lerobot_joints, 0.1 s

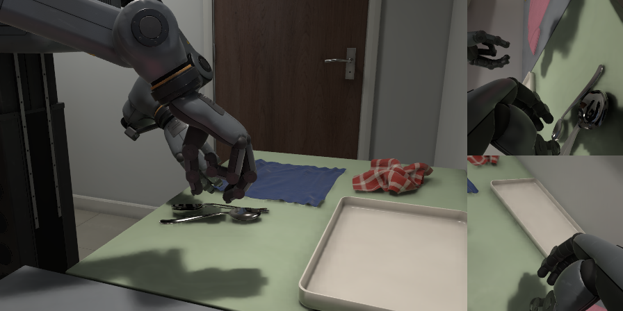R joints 42 82 -63 110 67 -41 28, 566 -309 132, -13 0 -99, 94 32 -13, 28, tips 17 24 124, 26 69 124, 6 69 125, -13 41 66. L joints 33 19 -80 99 -16 -66 29, 469 -108 68, 54 27 -80, -51 86 -5, 24, tips 17 -26 124, 25 -67 125, 6 -67 125, -13 -40 66. Torso joints 725. Base. Camera 803 -838 333, -35 90 -26, 93 37 0
{"right_j1.pos": 42.4, "right_j2.pos": 82.0, "right_j3.pos": -63.3, "right_j4.pos": 110.0, "right_j5.pos": 67.5, "right_j6.pos": -40.8, "right_j7.pos": 28.2, "right_grip.pos": 29, "right_thumb_x.pos": 16.7, "right_thumb_y.pos": 24.4, "right_thumb_z.pos": 123.7, "right_index_x.pos": 25.6, "right_index_y.pos": 69.5, "right_index_z.pos": 124.4, "right_middle_x.pos": 5.6, "right_middle_y.pos": 69.0, "right_middle_z.pos": 124.6, "right_ring_x.pos": -13.1, "right_ring_y.pos": 40.6, "right_ring_z.pos": 66.5, "left_j1.pos": 33.3, "left_j2.pos": 18.8, "left_j3.pos": -80.2, "left_j4.pos": 99.3, "left_j5.pos": -16.2, "left_j6.pos": -66.3, "left_j7.pos": 29.0, "left_grip.pos": 25, "left_thumb_x.pos": 16.9, "left_thumb_y.pos": -26.4, "left_thumb_z.pos": 123.6, "left_index_x.pos": 25.3, "left_index_y.pos": -67.0, "left_index_z.pos": 124.8, "left_middle_x.pos": 5.6, "left_middle_y.pos": -67.1, "left_middle_z.pos": 124.6, "left_ring_x.pos": -13.1, "left_ring_y.pos": -40.3, "left_ring_z.pos": 66.4, "t1.pos": 725.3, "forward.pos": 0.0, "left.pos": 0.0, "turn_left.pos": 0.0}

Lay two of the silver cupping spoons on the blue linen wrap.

{"right_j1.pos": 42.4, "right_j2.pos": 82.0, "right_j3.pos": -63.3, "right_j4.pos": 110.0, "right_j5.pos": 67.4, "right_j6.pos": -40.9, "right_j7.pos": 28.3, "right_grip.pos": 30, "right_thumb_x.pos": 16.1, "right_thumb_y.pos": 23.8, "right_thumb_z.pos": 124.2, "right_index_x.pos": 25.5, "right_index_y.pos": 68.8, "right_index_z.pos": 124.2, "right_middle_x.pos": 5.6, "right_middle_y.pos": 69.1, "right_middle_z.pos": 124.7, "right_ring_x.pos": -13.2, "right_ring_y.pos": 40.6, "right_ring_z.pos": 65.7, "left_j1.pos": 33.1, "left_j2.pos": 18.9, "left_j3.pos": -80.3, "left_j4.pos": 98.8, "left_j5.pos": -16.5, "left_j6.pos": -65.7, "left_j7.pos": 29.4, "left_grip.pos": 25, "left_thumb_x.pos": 17.0, "left_thumb_y.pos": -26.9, "left_thumb_z.pos": 123.8, "left_index_x.pos": 25.5, "left_index_y.pos": -66.9, "left_index_z.pos": 124.8, "left_middle_x.pos": 5.6, "left_middle_y.pos": -67.1, "left_middle_z.pos": 124.6, "left_ring_x.pos": -13.1, "left_ring_y.pos": -41.0, "left_ring_z.pos": 66.8, "t1.pos": 725.2, "forward.pos": 0.0, "left.pos": 0.0, "turn_left.pos": 0.0}
